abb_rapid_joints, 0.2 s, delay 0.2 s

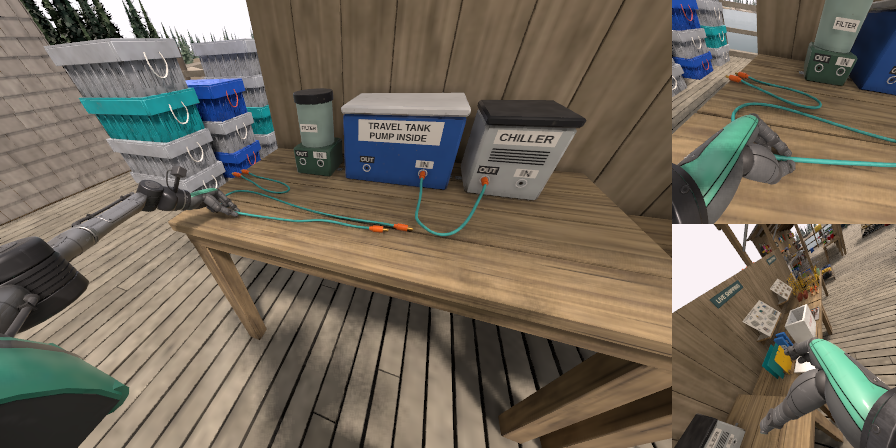R joints 58 119 16 125 85 -99 138, 330 -397 528, 92 -1 -39, -5 -100 -7, 96, tips 15 -12 123, 21 106 124, 4 106 125, -13 107 122, -28 104 102. L joints 64 67 -56 41 131 -51 -13, 601 568 22, 26 -63 -73, -92 -39 1, 0, tips 15 -34 125, 17 -54 126, 6 -45 63, -10 -43 56, -22 -42 51. Torso joints 214. Base. Head 20 30. Camera 156 31 425, 73 30 -62, 34 -94 -6
T_ROB_R: MoveAbsJ [58.1,119.2,16.4,125.1,85.3,-99.3,137.6], vmax, fine, tool0;
T_ROB_R: g_MoveTo 96.0;
T_ROB_R: Set_thumb [14.9,-12.0,123.1];
T_ROB_R: Set_index [21.1,105.6,124.2];
T_ROB_R: Set_middle [3.9,106.3,125.3];
T_ROB_R: Set_ring [-12.5,106.7,121.6];
T_ROB_R: Set_little [-28.1,104.4,102.2];
T_ROB_L: MoveAbsJ [63.7,66.5,-55.5,41.4,130.5,-50.8,-12.7], vmax, fine, tool0;
T_ROB_L: g_MoveTo 0.3;
T_ROB_L: Set_thumb [15.1,-33.9,125.3];
T_ROB_L: Set_index [16.9,-53.6,126.3];
T_ROB_L: Set_middle [6.4,-44.7,62.7];
T_ROB_L: Set_ring [-10.0,-43.5,55.6];
T_ROB_L: Set_little [-21.9,-41.9,50.6];
Set_torso [213.9];
Set_base [0.0,0.0,0.0];
Set_head [20.1,29.7];

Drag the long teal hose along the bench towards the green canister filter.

T_ROB_R: MoveAbsJ [58.0,119.3,16.6,125.1,85.4,-99.3,137.6], vmax, fine, tool0;
T_ROB_L: MoveAbsJ [66.0,62.1,-53.8,29.6,130.7,-57.5,-20.4], vmax, fine, tool0;
T_ROB_L: g_MoveTo 0.0;
T_ROB_L: Set_thumb [17.9,-61.6,114.1];
T_ROB_L: Set_index [21.3,-25.8,113.3];
T_ROB_L: Set_middle [6.4,-44.0,63.3];
T_ROB_L: Set_ring [-10.1,-43.1,55.7];
T_ROB_L: Set_little [-21.2,-41.1,51.3];
